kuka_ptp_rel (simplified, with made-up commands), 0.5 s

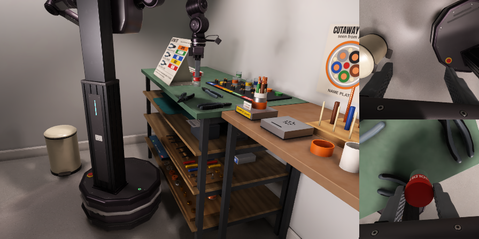R joints 9 139 -119 125 10 13 141, -56 -515 989, 0 0 -100, -94 -33 0, 40. L joints 72 81 -117 133 -55 -32 103, 229 281 878, 0 0 -100, -50 -87 0, 75. Torso joints 828. Base. Camera -1145 -883 1187, 87 36 -35, 39 -92 2

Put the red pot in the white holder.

R: PTP_REL {A1 -6.77, A2 3.08, A3 11.49, A4 6.98, A5 -2.05, A6 -3.32, A7 -13.15}
R: GRIP(30.4)
L: PTP_REL {A1 0.01, A2 0.06, A3 0.01, A4 -0.05, A5 0.02, A6 0.08, A7 -0.10}
